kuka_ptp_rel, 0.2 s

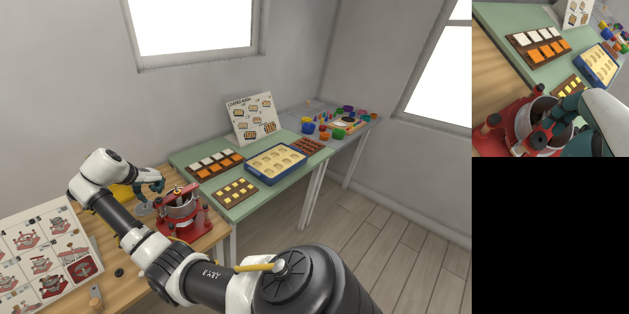R joints 44 3 73 -37 -109 71, 548 -362 251, 1 0 -100, 3 -100 0, 39, tips 15 20 124, 24 74 125, 6 74 125, -10 40 66, -21 39 60. Torso joints 445. Base. Camera 39 -79 747, 43 -71 -56, -86 -52 0

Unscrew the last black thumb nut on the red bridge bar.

PTP_REL {A1 1.77, A2 1.15, A3 -4.57, A4 0.67, A5 -1.81, A6 6.87}
GRIP(39.3)
